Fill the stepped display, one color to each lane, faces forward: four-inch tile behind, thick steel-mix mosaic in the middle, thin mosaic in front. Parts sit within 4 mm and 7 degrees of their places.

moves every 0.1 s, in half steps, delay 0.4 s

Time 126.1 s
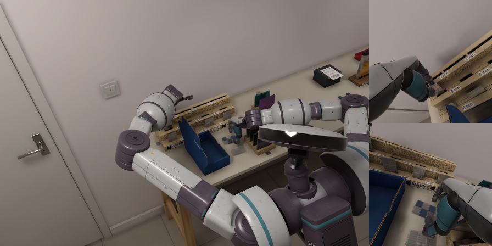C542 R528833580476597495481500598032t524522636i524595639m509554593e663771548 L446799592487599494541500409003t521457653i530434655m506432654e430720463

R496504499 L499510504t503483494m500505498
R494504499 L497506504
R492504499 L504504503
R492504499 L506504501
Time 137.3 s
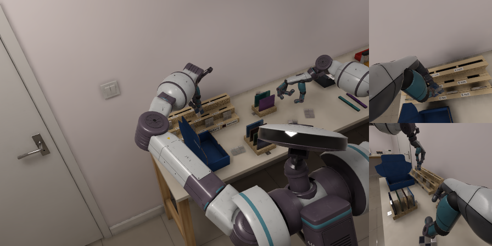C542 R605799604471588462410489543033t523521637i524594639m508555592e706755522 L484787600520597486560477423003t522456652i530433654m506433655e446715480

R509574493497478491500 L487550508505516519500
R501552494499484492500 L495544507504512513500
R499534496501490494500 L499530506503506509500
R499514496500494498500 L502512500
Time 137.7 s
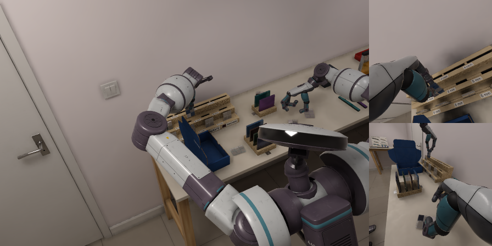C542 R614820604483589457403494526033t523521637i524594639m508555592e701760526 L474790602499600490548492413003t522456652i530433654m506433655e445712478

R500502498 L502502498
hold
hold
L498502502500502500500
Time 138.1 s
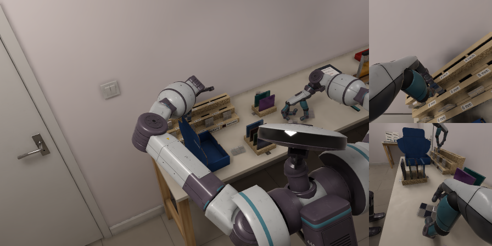C542 R615832603493589455401499513033t523521637i524594639m508555592e695764530 L472799604487599494541499409003t522456652i530433654m506433655e445716479

L498506502
L498508502500502502500
L500510502500504502500
L499510504
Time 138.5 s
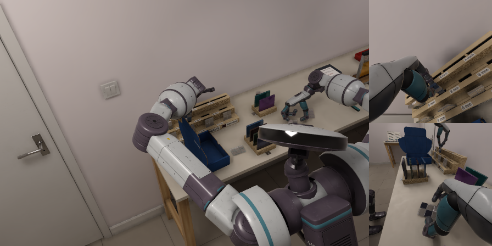C542 R615833603494589454401499512033t523521637i524594639m508555592e695764531 L472799603487599494541500409003t522456652i530433654m506433655e445716479

L497512504
L497510504
R498502498 L499508504
R499504496 L504504503e507494505
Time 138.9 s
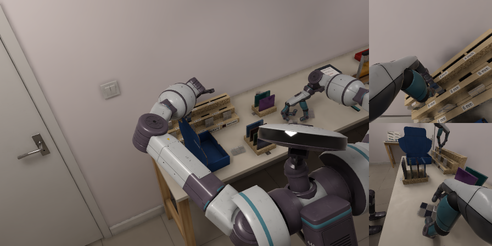C542 R615833603494589454401499512033t523521637i524594639m508555592e695764531 L472801604486599494539500408003t522456652i530433654m506433655e445717479

R497506493502500498500 L506504501502500498500t503486496m500506497e502496500
R497508495 L500504498503500494500
R497506495 L495508495503500492500
R497504495 L490508496505500491500
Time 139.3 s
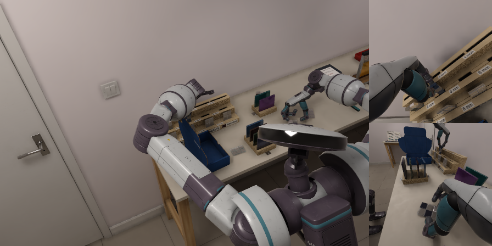C542 R615833603494589454401499512033t523521637i524594639m508555592e695764531 L471803605486599494538500408003t522456652i530433654m506433655e445719480

R497506495 L491510495504500490500
R498506498 L493508495504500490500
R498504498 L494508497503500492500
R499506496 L492510497503500492500
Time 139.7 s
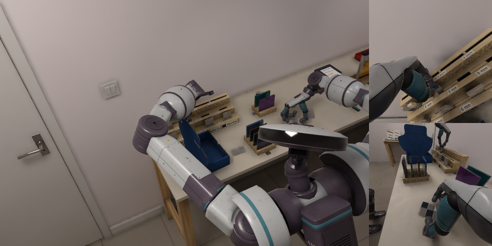C542 R614834602494589455401500512033t523521637i524594639m508555592e695765530 L472804605489599496539500408003t522456653i530433654m506433654e444719479

R497508495 L494510497503500494500
R498510498 L496508497503500496500
R500510500 L498506500
R500512500 L500508500
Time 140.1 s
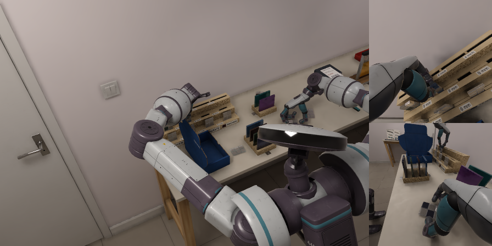C542 R614835601494589455401500512033t523521637i524594639m508555592e696765530 L470806604496600498539500408003t522456653i530433654m506433654e440722476

R500512500 L500510500
hold
L498510500
hold
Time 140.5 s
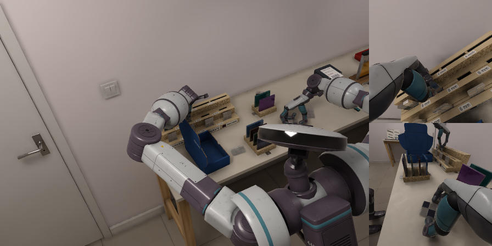C542 R613837600494589455401500512033t523521637i524594639m508555592e696766530 L470808604499600500538501408003t522456653i530433654m506433654e438723475

Ri500501500
Rt501502497i501499497 Lt501489497i500507498m500504499
Rt501505497i501496497 L498506502t500496499i500502499m500501499
Ri501495497 L500502500t500501500i500499500m500499500
Rt500504499i500495499 L500502500
Ri500496500 L500500500t500501500i500499500m500499500
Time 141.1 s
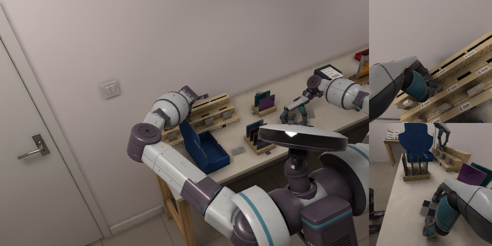C542 R613838600494589455401500512033t523521636i524594638m508555592e695766530 L470808603499600501538501408003t522456653i530433654m506433654e438724475

R500502500t500498501i500499500 L500494498m500498500
R500502500t500499501i500498499 L500484498t500503500i500497500m500496500e501486496
Rt500501501i500497499m501500497 L500470498500498498500t500507500i500492500m500491500e501478494
Rt500503499i501495499m501500496 L503456496499494496500t500511500i500488500m500487500
